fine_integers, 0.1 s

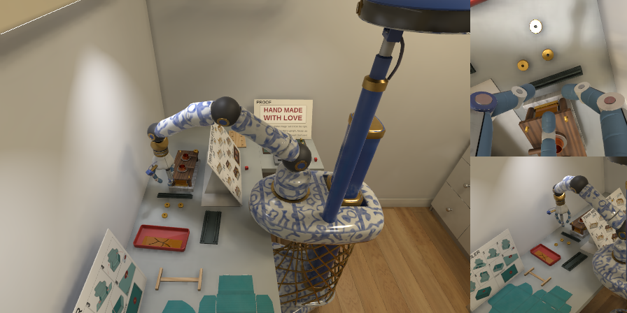R 591 -79 142, -1 0 -100, 60 -80 0, 37, tips 0 -27 146, 23 13 146, -23 13 146. Base. Camera 308 827 993, -1 -78 -62, -100 1 1
59115,-7909,14214,-29822,-9853,135,3691,0,-2694,14637,2277,1314,14642,-2258,1316,14649,0,0,0

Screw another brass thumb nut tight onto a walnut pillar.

60071,-5368,11687,-27372,-15350,19,3692,0,-2678,14643,2282,1276,14649,-2265,1324,14644,-8,1,-2
